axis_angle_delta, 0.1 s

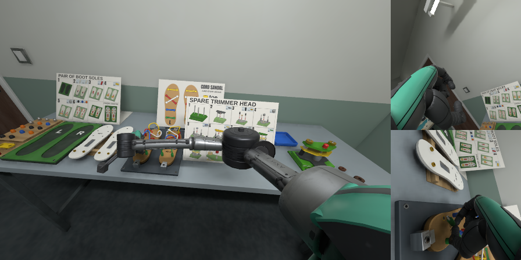R 640 -38 51, 30 -42 -86, 93 32 17, 0, tips 18 37 106, 19 52 108, 6 44 65, -10 41 58, -21 40 52. L 479 233 598, 76 0 -65, -65 0 -76, 15, tips 17 -26 106, 17 -68 108, 7 -43 74, -10 -40 66, -21 -39 59. Base. Head -27 28. Camera 135 -41 471, 73 -40 -55, -44 -89 5

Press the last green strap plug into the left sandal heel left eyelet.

right position: 0.0 0.0 0.1; thumb: 0.1 0.8 -0.4; index: 0.2 -0.9 -0.5; middle: 0.0 0.1 -0.2; ring: 0.0 0.0 -0.1; little: 0.0 0.1 -0.1
left position: 0.0 0.0 0.0; gripper: 1.5; thumb: 0.0 0.0 0.0; index: 0.0 0.0 0.0; middle: 0.0 0.0 0.0; ring: 0.0 0.0 0.0; little: 0.1 0.0 0.0
base: 0.0 0.0 0.0
